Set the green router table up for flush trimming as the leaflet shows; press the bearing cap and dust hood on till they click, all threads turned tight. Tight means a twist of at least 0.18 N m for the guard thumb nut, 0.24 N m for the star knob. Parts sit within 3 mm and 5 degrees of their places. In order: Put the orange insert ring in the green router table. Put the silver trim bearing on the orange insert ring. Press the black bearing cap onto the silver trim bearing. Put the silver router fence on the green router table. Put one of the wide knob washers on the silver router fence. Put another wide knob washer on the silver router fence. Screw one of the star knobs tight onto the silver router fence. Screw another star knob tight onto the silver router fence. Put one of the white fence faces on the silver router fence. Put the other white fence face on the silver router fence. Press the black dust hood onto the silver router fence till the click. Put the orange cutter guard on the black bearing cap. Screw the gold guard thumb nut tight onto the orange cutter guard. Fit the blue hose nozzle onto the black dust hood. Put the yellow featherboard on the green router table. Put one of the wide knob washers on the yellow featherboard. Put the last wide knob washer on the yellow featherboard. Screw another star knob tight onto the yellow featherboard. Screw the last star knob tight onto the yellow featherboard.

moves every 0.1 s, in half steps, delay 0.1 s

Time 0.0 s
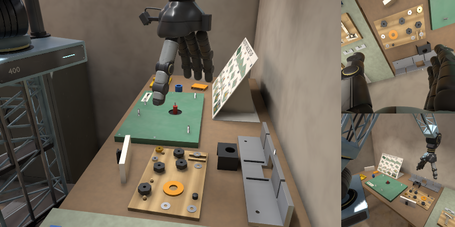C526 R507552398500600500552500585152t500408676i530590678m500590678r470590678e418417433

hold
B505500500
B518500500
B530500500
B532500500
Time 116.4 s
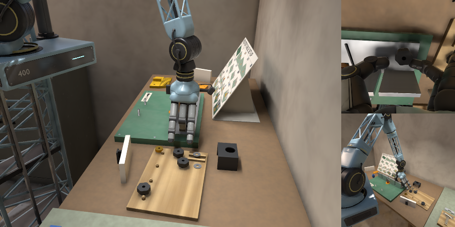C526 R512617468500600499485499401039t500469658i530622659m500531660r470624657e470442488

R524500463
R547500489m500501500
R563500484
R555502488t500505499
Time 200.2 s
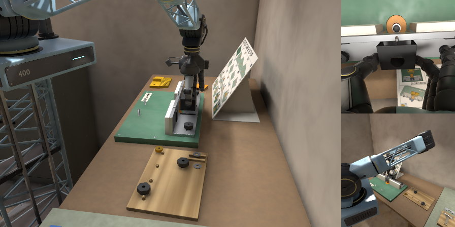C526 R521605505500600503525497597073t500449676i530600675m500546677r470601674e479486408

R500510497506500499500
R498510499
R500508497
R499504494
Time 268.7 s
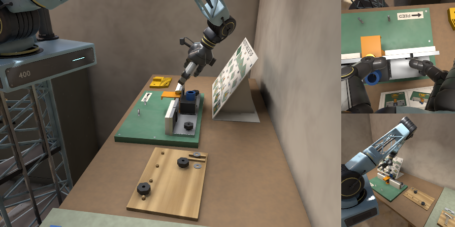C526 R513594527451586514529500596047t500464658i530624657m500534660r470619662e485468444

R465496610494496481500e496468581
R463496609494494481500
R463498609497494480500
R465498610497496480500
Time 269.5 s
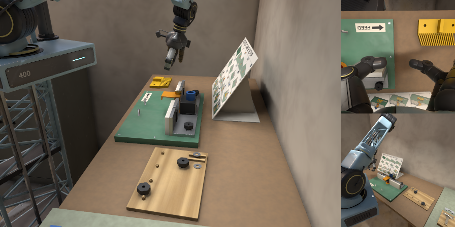C526 R498593574476597505521500598047t500464658i530624657m500534660r470624657e480456483

R463506609497494480500e472494603
R465512608497494480500e471500602
R465526603497494480500e471510605
R466544599498496482500
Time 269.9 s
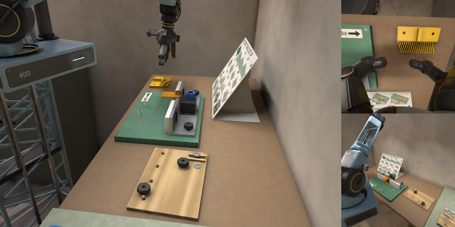C526 R491595597489599501517501598047t500464658i530624657m500534660r470624657e474455505

R472564583499496484500
R480580565499496487500
R488580538500498490500
R496568516
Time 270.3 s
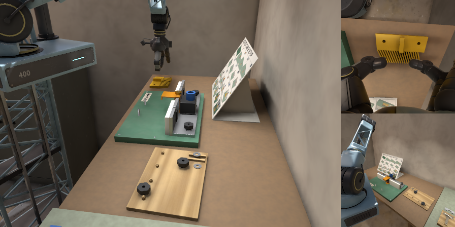C526 R485609613498600500515501599047t500464658i530624657m500534660r470624657e469462526

R500542503
R501520498
R501506498
hold
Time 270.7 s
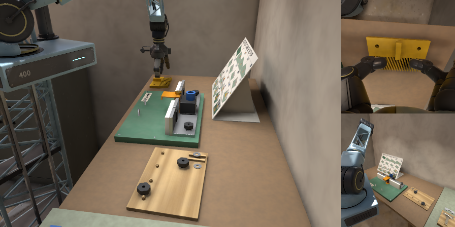C526 R485617614500600500515500599047t500464658i530624657m500534660r470624657e469468531

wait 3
R500498500
hold
R500498500
hold
hold
R501502498t500501500m500497500
R503506500t500505500m500494500
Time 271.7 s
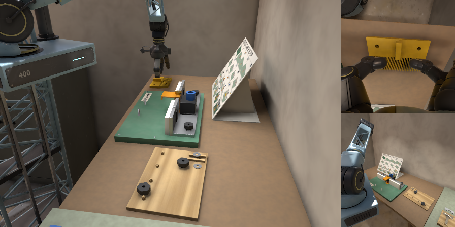C526 R485617614500600500515500599047t500464658i530624657m500534660r470624657e469468531

R503514500t500508500m500495500
R503522500t500510500m500495500
R501526498t500505500m500495500
R500522500t500503500m500495500
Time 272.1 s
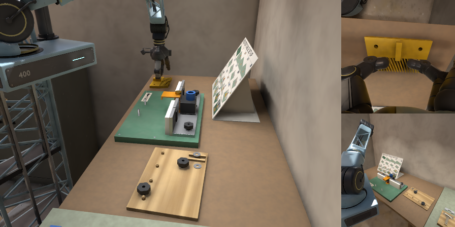C526 R485620614500600500515500599035t500470658i530624657m500529660r470624657e470470532

R500516500t500502500
R500510500t500500499i500499501m500497499r500499500
Rt500499500i500501500m500499500r500500499
Rt500499500m500499500r500501499
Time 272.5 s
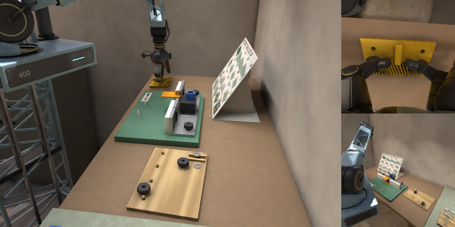C526 R486624614500600500515500599027t500473658i530624657m500524660r470624658e470473534

Rt500503499i500497503m500494498r500498502
Rt500501500i500499500m500500501r500501500
Rt500502500m500501501
Ri500503497m500503501
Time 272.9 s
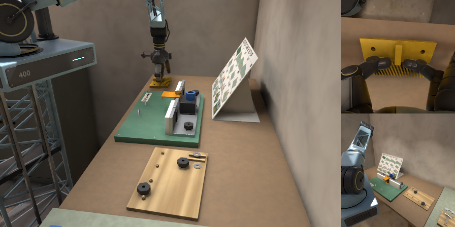C526 R486624614500600500515500599023t500474658i530622659m500520659r470623658e470473534

Rt500503500m500496500
Rt500505500m500495500
Rt500505500m500495500
Rt500504500i500503497m500495500
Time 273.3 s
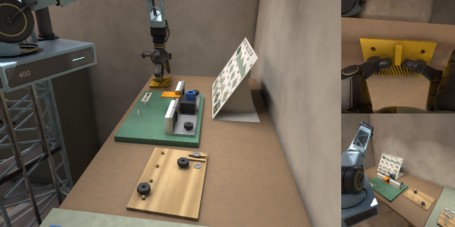C526 R486624614500600500515500599021t500476658i530621660m500520660r470625657e470473534

Rt500504500m500495500
Rm500495500
Rt500504500m500498500
Rt500501499m500497498
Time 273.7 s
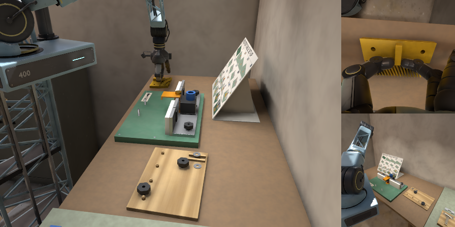C526 R486624614500600500515500599011t500480658i530621661m500515661r470625657e470473534

Rt500505496i500501499m500490494r500497503
Rt500509494i500497502m500483490r500493506
Rt500510494i500494505m500482489r500492507
Rt500511494i500493505m500482490r500492506
R498496499i500495503m500482490r500492506
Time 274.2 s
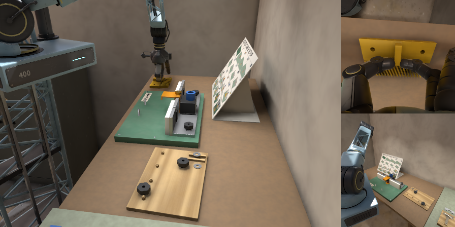C526 R486624614500600500515500599008t500482657i530615665m500513659r470619662e470473534

R498492499i500496503r500492506
R500486500i500493504r500492505
R500482500i500493504r500492505
R498472499i500496502r500495503
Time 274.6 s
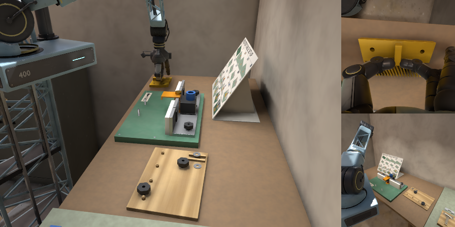C526 R485623614500600500515500599008t500482657i530609669m500513660r470610669e470472533

R495458494i500495502r500494503e496474482
R483448483i500495503r500494503e490458473
R462444463e482438467
R445446446i500495503r500495502e474426464
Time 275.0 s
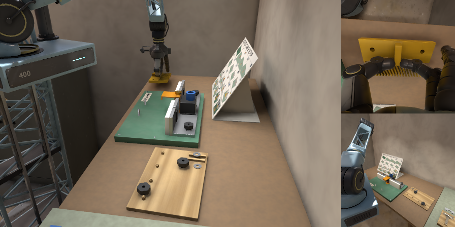C526 R484615613500600500515500599008t500482657i530601673m500513660r470602673e469466530

R436456432i500498501r500495502e468426462
R434472421e468434462
R436482414r500497501e470440463
R442488409e471444465
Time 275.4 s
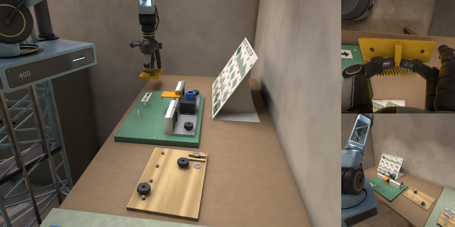C526 R472606599501600501515499599008t500482657i530598675m500513660r470597675e462450522

R449492407e474450464
R457496402e477456464
R464498400e478460462
R473498397e482464460
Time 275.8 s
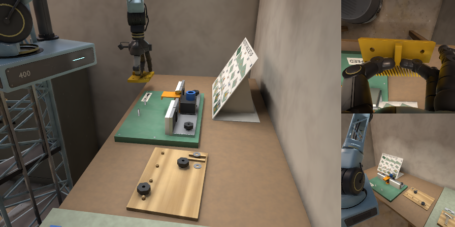C526 R461605579501600501515499599008t500482657i530598675m500513660r470595676e456439515

R484498395e485468455
R495500393e489472453
R504500392e493476448
R512500395e498480444
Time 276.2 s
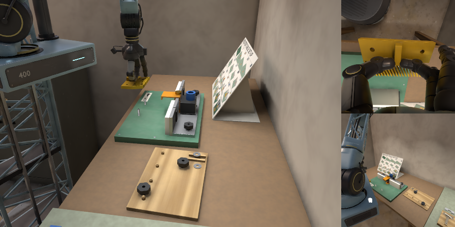C526 R458605557500600501515499599008t500482657i530598675m500513660r470595676e452431506

R522498398e503484441
R531500399498502499500e508490437
R537502401e511494434
R542504404e513500433
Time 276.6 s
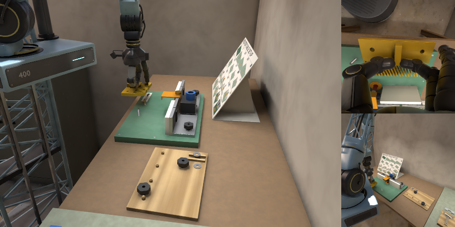C526 R463605535500600501515499599008t500482657i530598675m500513660r470595676e453428493

R545506409e515504432
R544510426e518510444
R534516446e519514467
R519516470e515512489
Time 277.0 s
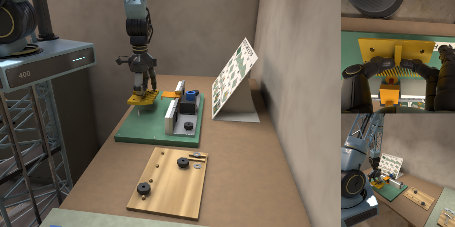C526 R472606517500600501515499599008t500482657i530598675m500513660r470595676e456428479

R507508487e506506502
Re499500504
Re496498505
hold
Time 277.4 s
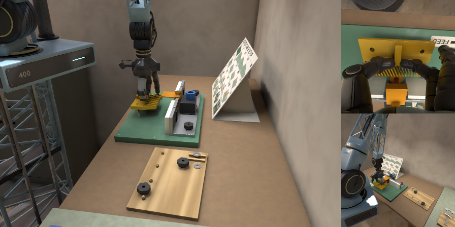C526 R475609513500600500515500599008t500482657i530598675m500513660r470595676e459430477

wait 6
R500500500
hold
hold
hold
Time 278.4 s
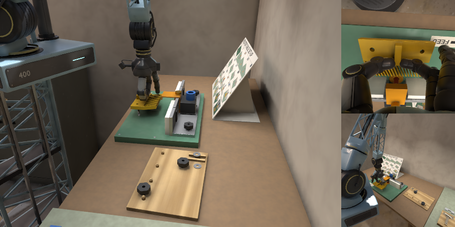C526 R475609513501600500515500599008t500482657i530598675m500513660r470595676e458430478

R500500500502500501500
R502500501503500502500
R503502500503500502500
R504506501504500501500
R504510501504500501500
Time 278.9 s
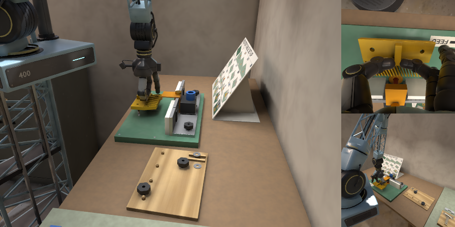C526 R475609513499600502515499599008t500482657i530598675m500513660r470595676e460431475

R503510500
R500510500
R499508502
R499508502
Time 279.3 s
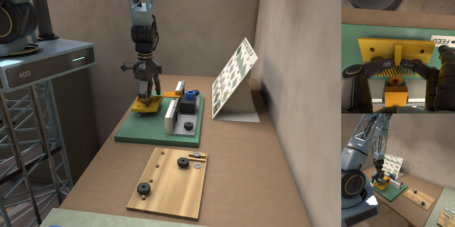C526 R476612513499600504515497599008t500482657i530598675m500513660r470595676e462433475

R501510498
R500510500
R500510500
R498508499
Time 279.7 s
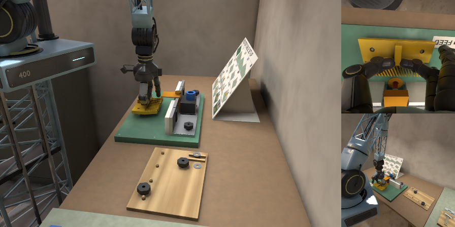C526 R476614513499600504515497599008t500482657i530598675m500513660r470595676e463434478

R498508499
R500510500
R500510500
R500510500
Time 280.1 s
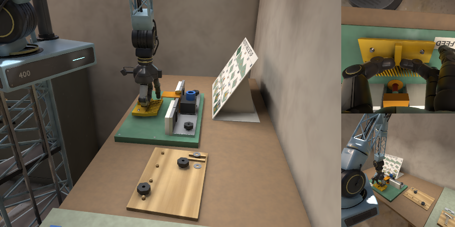C526 R476616513499600504515497599008t500482657i530598675m500513660r470595676e464436480

R498510499
R498506499
R500502500
hold
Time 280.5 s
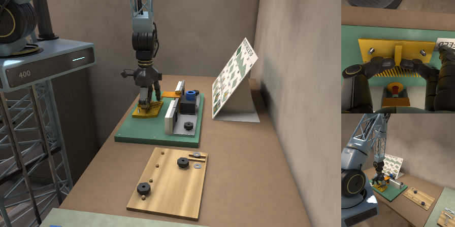C526 R476618513499600503515497599008t500482657i530598675m500513659r470595676e465437483

hold
R500498500
hold
hold
hold
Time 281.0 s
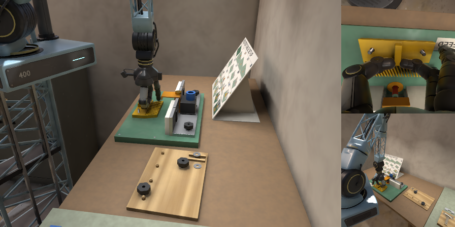C526 R476618513499600503515497599008t500482657i530598675m500513660r470595676e465437483

R500500500t500506497i500499500m500488494
Rt500501499i500499500m500498499
Rt500499500i500501500m500500501
Ri500501500m500501500
Rt500499500
Rm500501499
Rt500496499m500504499
Rt500491500i500512493m500510499r500513493
Ri500519488m500510500r500520489
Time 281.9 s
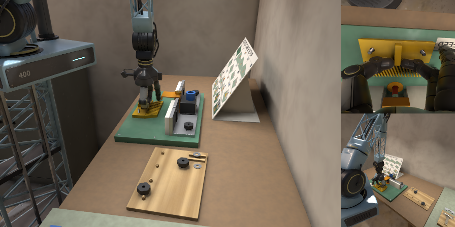C526 R476618513499600503515497599013t500479657i530598675m500516660r470595676e465437483

Rt500496501i500519487m500506501
Rt500500501i500515489m500501501r500514490
Ri500509492r500512491
Ri500506495r500510492
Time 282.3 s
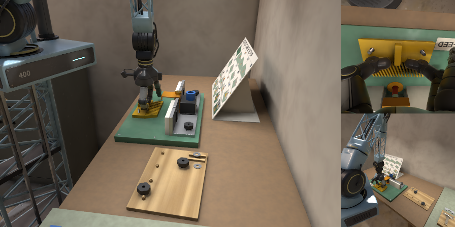C526 R476618513499600503515497599028t500473657i530618663m500524660r470614665e465437483

R498496499t500501500i500503497
R498486499i500502498
R500466497
R503444492500502500500i500501499r500501499
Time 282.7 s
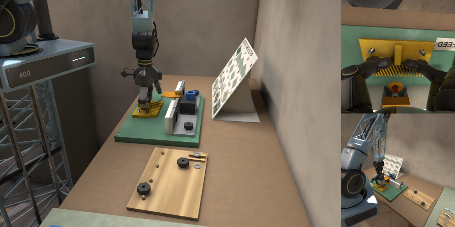C526 R476617513499600503515497599026t500474658i530623658m500523660r470624658e464436482

R509422484500506500500e447448433
R517410470500510500500e429438441
R525414451499518502500e423440450
R535428431499526502500e432452451
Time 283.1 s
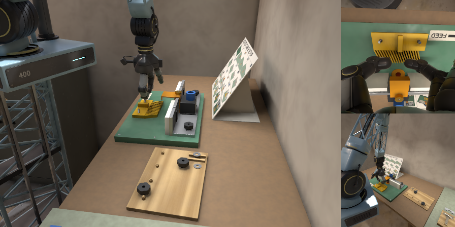C526 R478602510500600503519497598026t500474658i530624657m500523660r470625657e454425470

R545446417499532502500e449470444
R551462409499534502500e468484442
R553478403499536502500
R553490403500536500500
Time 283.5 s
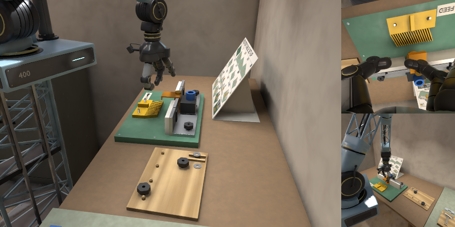C526 R486589494500600503540498592026t500474658i530624657m500523660r470625657e442418458

R553496403498536499500
R552498400497538500500
R551500401497538500500
R554502401498536499500
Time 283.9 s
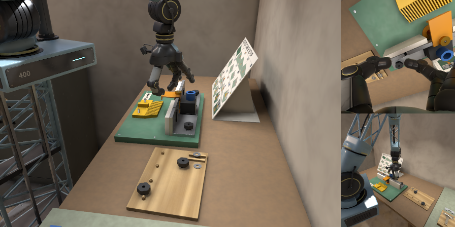C526 R498588473500600502563498578026t500474658i530624657m500523660r470625657e442419448

R553504403498536499500
R553510403497536500500
R552522404497536500500
R548538409497534500500
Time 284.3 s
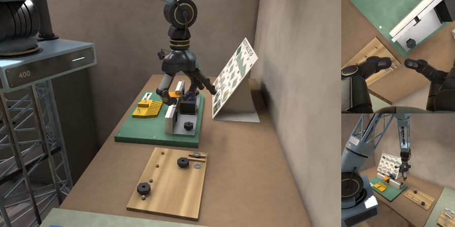C526 R509589452500600501582499558026t500474658i530624657m500523660r470625657e445424440

R543558420498530499500
R536574432498524499500
R526590450498518499500
R517590470498512499500
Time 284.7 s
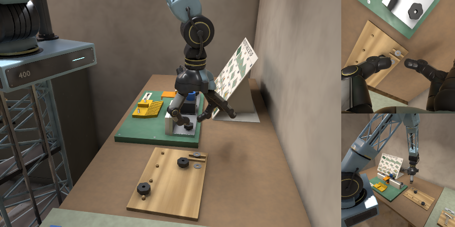C526 R519600435499600501592500538026t500474658i530624657m500523660r470625657e455434433

R508576486
R504552495
R500526500
R499510502498500499500
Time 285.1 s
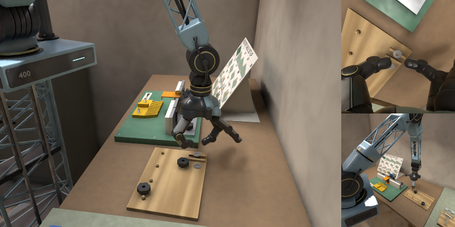C526 R522616430499600501594501533026t500474658i530624657m500523660r470625657e465446430

hold
hold
hold
R500510500
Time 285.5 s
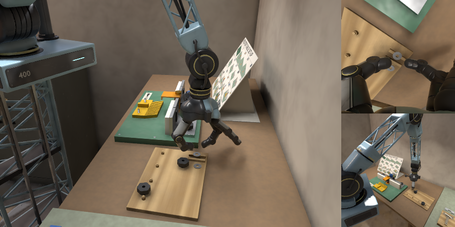C526 R522618431500600500594500533026t500474658i530624657m500523660r470625657e466446431

R500520500
R501528498
R498528499
R500522500
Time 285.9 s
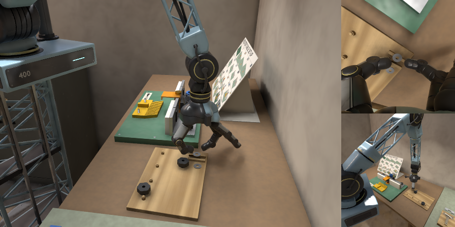C526 R522621430499600500594501533026t500474658i530624657m500523660r470625657e468449430

R500512500
hold
R498504499m500501501
hold
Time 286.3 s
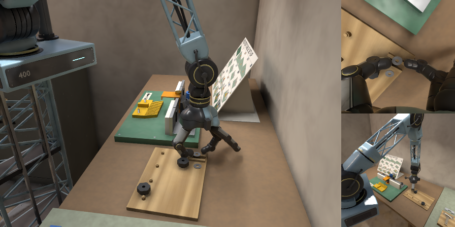C526 R522624430500600500594500533025t500474657i530624657m500523659r470625657e470451430

Rt500500501m500502501
Rt500501501m500499501
Rt500505501m500496501
hold
Rm500496501
Rt500503500m500496500
Rt500503500m500496500
